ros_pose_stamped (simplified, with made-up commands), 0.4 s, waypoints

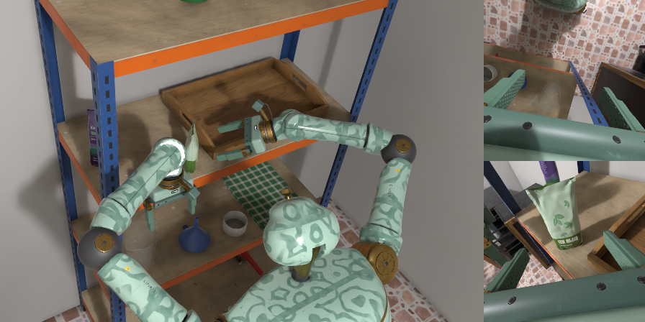R 607 -101 102, 50 75 -43, 83 -56 -2, 110. L 497 114 15, -14 0 -99, 0 100 0, 110. Camera -323 598 1157, 55 -46 -69, -55 -83 12
right_pose: {position: {x: 0.6073, y: -0.1012, z: 0.1019}, orientation: {x: -0.749, y: -0.391, z: -0.470, w: 0.257}}
right_gripper: {position: 0.1100}
left_pose: {position: {x: 0.4971, y: 0.1144, z: 0.0153}, orientation: {x: 0.001, y: -0.998, z: 0.000, w: 0.068}}
left_gripper: {position: 0.1100}

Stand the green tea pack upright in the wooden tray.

right_pose: {position: {x: 0.6325, y: -0.0630, z: 0.0873}, orientation: {x: -0.744, y: -0.399, z: -0.467, w: 0.262}}
left_pose: {position: {x: 0.4973, y: 0.1143, z: 0.0150}, orientation: {x: 0.001, y: -0.998, z: 0.000, w: 0.068}}
